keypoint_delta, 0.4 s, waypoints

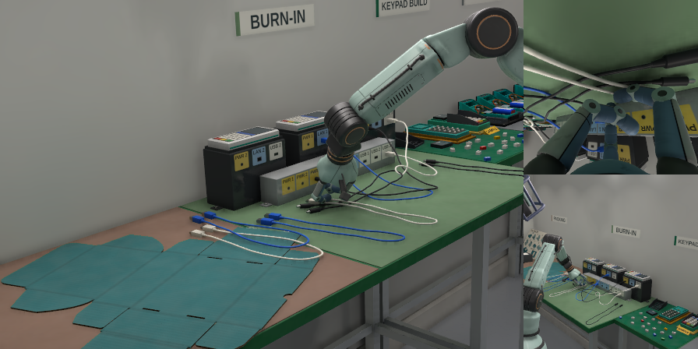R 140 527 1623, -9 83 55, -90 -31 32, 22, tips 0 28 100, 11 7 131, -14 8 133. Base. Camera 1338, -2 27 96, 100 6 0

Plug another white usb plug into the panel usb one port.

R507496517506502497498500501t500499498i503501502m500500500 B500500500
